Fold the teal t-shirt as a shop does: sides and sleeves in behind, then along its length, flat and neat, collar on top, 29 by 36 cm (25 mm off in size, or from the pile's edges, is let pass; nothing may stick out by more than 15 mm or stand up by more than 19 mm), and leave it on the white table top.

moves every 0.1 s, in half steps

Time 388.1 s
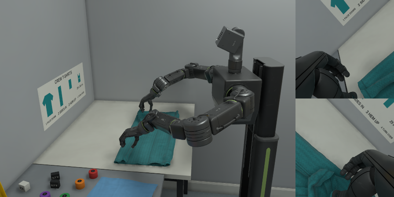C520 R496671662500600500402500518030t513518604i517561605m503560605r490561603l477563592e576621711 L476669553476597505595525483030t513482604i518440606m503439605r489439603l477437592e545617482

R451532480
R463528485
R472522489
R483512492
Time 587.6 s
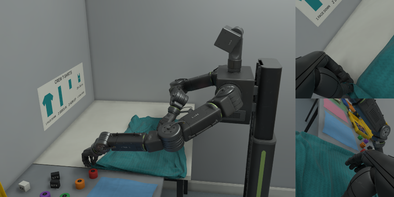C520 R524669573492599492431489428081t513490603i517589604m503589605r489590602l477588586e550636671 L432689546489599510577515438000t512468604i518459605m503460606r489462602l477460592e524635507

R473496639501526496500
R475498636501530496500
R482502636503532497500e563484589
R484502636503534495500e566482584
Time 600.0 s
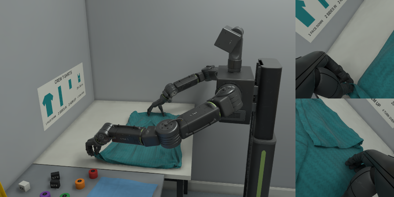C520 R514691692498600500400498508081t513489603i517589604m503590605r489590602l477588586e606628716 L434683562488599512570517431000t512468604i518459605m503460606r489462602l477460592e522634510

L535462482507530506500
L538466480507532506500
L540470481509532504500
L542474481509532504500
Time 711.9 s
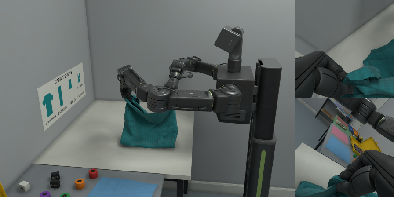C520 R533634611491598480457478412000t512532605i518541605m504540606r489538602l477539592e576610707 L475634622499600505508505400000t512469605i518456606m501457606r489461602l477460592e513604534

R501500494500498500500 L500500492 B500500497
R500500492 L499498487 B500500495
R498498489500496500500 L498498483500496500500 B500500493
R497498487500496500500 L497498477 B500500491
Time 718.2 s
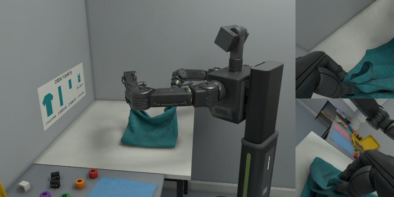C520 R537653637488596475459473413000t512532605i518541605m504540606r489538602l477539592e613629704 L479653647501599489507489401000t512469605i518457606m501457606r489461602l477460592e493611556

R513552548498498501500e534532504 L515552551489502502500
R512550544498498501500e530528503 L512548546492502500500
R511546538 L511542540494502501500
R509536531 L509534531494502501500
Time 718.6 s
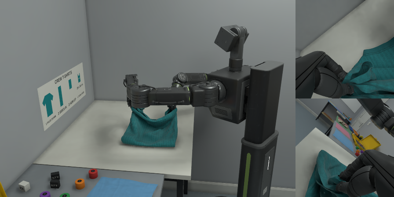C520 R539661644488596474460471413000t512532605i518541605m504540606r489538602l477539592e619634705 L481661655501599484506484401000t512469605i518457606m501457606r489461602l477460592e493612566

R507526522 L507526520
R505516514500498500500 L505516512
hold
hold
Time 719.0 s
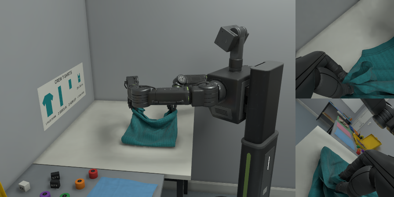C520 R539665647488596473461471413000t512532605i518541605m504540606r489538602l477539592e620636705 L481665658501598482505482402000t512470605i518457606m501457606r489461602l477460592e494614569

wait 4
L504498501
R504498501
hold
hold
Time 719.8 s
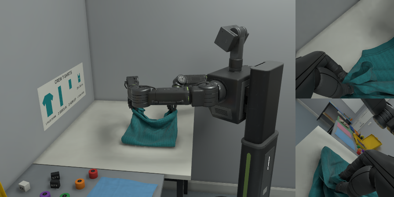C520 R539665647488596473461471413000t512532605i518541605m504540606r489538602l477539592e621636705 L482665658501598482505482402000t512470605i518457606m501457606r489461602l477460592e494614570

hold
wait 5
R506500501500500502500 L499500504
R510504502 L496502507498498500500
R515508508498500501500 L494506515496498499500
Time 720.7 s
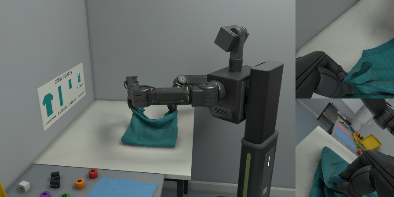C520 R540665648488596473461471413000t512532605i518541605m504540606r489538602l477539592e621636706 L481665659501598482506482402000t512470605i518457606m501457606r489461602l477460592e494614570

R520510511 L491510520494498501500
R525514514498500501500 L489514528494498501500
R529518517498500501500 L486518532494498501500
R529522517496500501500 L488522532494496501500
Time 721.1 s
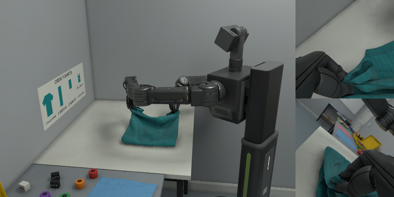C520 R544668650487595472461469413000t512532605i518541605m504540606r489538602l477539592e625638706 L479668663502598478507478403000t512470605i518457606m501457606r489461602l477460592e495615576

R528524521 L488524532492496500500
R526526521496500501500 L490526533492498500500
R523528522 L492526533492498500500
R522530520498500501500 L494528532492500500500
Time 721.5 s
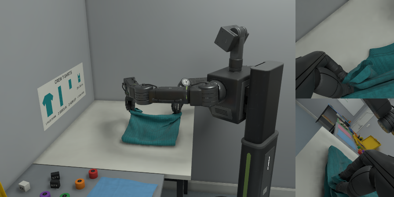C520 R547672654487594470461467414000t512532605i518541605m504540606r489538602l477539592e631640706 L477672668503596474508474404000t512470605i518457606m501457606r489461602l477460592e497617585

R520530521498500501500 L495530530492500500500
R516528518498500501500 L498528526494500501500
R513526515498500501500 L499526522494500501500
R511522513 L500520518
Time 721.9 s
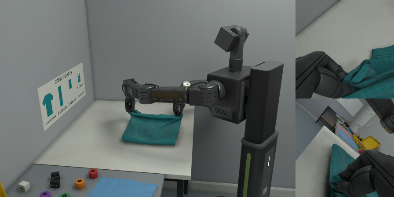C520 R549677657486594468462465414000t512532605i518541605m504540606r489538602l477539592e634643706 L476677672503595470508470405000t512470605i518457606m501457606r489462602l477460592e501619593

R508518510 L501516513496500501500
hold
L501504502500500502500
hold
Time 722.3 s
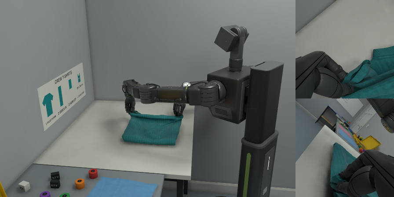C520 R550679658486594468462465415000t512532605i518541605m504540606r489538602l477539592e635644706 L476678674503595469508468405000t512470605i518457606m501457606r490462602l477460592e502620597

hold
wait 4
R502502499 L503502497
R500506498 L503506497498500500500
R501514496498500501500 L503512495
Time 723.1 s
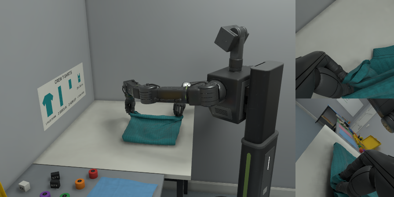C520 R550679658486594468462465414000t512532605i518541605m504540606r489538602l477539592e635644706 L476679674503595469508469405000t512470605i518457606m501457606r490462602l477460592e502620597

R499518496498498501500e495506497 L503518495496500499500
R499522496 L503522495
R497522495498498501500 L504522493496500501500
R497520495 L504518493496500501500
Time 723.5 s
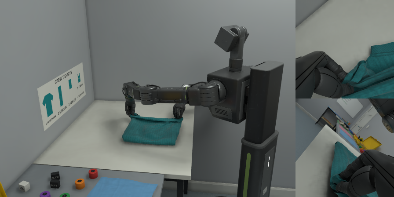C520 R550683657485593466463463415000t512532605i518541605m504540606r489538602l477539592e635645705 L476683673503594466508466406000t512470605i518457606m501457605r490462602l477460592e503622598

R495516495498498501500 L506514493496500501500
R492510498 L508510492496502499500
R490506500500496502500 L513508491e500498500
R485504501 L516506492498502500500
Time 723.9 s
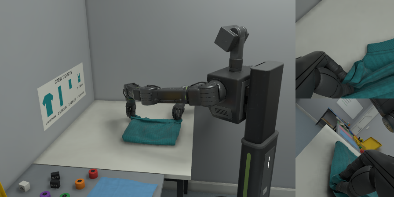C520 R548685657485593465464462415000t512532605i518541605m504540606r489538602l477539592e633647704 L477685672503593465507464407000t512470605i518457606m501457605r490462602l477460592e503623598

R481504502 L521504491498502500500
R477502501498498500500 L527502490498502500500
R473502502498498500500 L531500489498502500500
R473500502498498501500 L531500491498502500500
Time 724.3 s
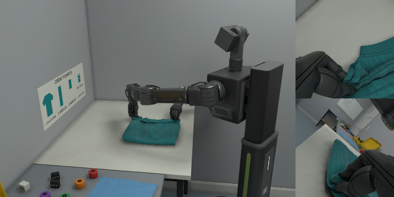C520 R544685657486592464465462414000t512532605i518541605m504540606r489538602l477539592e630647703 L481685671503593464506464407000t512470605i518457606m501457605r490462602l477460592e502622596

R473500502 L529498492
R479500503 L524498493498502500500
R483498502 L518498494
R490498500 L514498495
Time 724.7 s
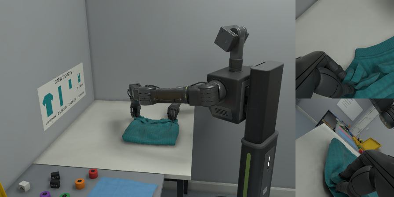C520 R541685658486592464466461414000t512532605i518541605m504540606r489538602l477539592e626648701 L484685670502593463506463407000t512470605i518457606m501457605r490462602l477460592e501621594

hold
hold
R500498498500498500500
hold
